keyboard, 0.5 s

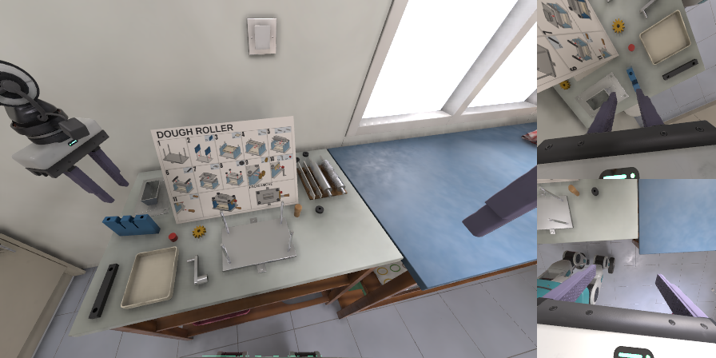R 346 211 121, 0 100 0, 100 0 0, 128. L -394 348 299, 2 100 4, -18 4 -98, 42. Base. Head 0 46. Camera 531, 0 72 70, 100 0 0

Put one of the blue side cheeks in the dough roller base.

L> a15 f52 s17 k2 q12 j1
